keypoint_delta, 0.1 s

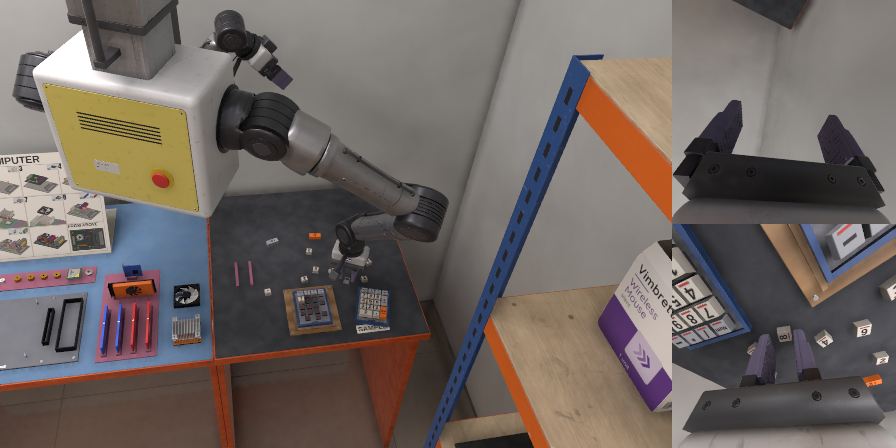R 118 1261 1092, 0 100 0, -96 0 27, 25. L -101 781 1352, 61 74 28, -43 1 90, 94. Base. Camera 1298, 5 70 71, 100 -7 0

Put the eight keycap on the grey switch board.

R500507500500500500500500500 L500500500 B500500500
